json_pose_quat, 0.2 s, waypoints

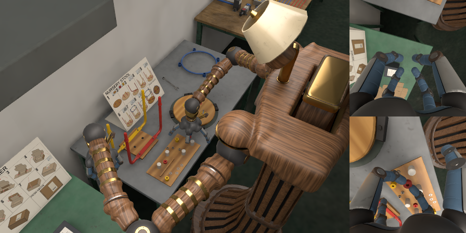R 449 -94 74, 1 1 -100, -32 95 0, 17, tips 0 -18 162, 117 0 176, 0 19 162, -118 0 176. L 538 484 389, 0 0 -100, -50 -87 0, 39, tips 0 30 179, 30 0 179, 0 -29 179, -29 0 179. Base. Camera -84 923 1579, 35 -56 -75, -84 -54 1
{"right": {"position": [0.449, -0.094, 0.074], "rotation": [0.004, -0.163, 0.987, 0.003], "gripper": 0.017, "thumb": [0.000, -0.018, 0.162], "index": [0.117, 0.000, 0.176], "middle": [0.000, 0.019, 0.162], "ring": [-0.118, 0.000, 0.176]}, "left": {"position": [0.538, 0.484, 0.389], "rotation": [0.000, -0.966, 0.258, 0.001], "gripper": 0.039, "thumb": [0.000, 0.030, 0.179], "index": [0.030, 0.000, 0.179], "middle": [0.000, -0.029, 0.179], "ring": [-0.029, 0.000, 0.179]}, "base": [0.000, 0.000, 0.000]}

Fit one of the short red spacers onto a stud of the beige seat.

{"right": {"position": [0.460, -0.146, 0.073], "rotation": [-0.001, -0.142, 0.990, 0.001], "gripper": 0.002, "thumb": [0.000, -0.012, 0.158], "index": [0.116, 0.000, 0.176], "middle": [0.000, 0.009, 0.155], "ring": [-0.115, 0.000, 0.177]}, "left": {"position": [0.539, 0.484, 0.389], "gripper": 0.040, "thumb": [0.000, 0.029, 0.179], "middle": [0.000, -0.030, 0.179], "ring": [-0.030, 0.000, 0.179]}}
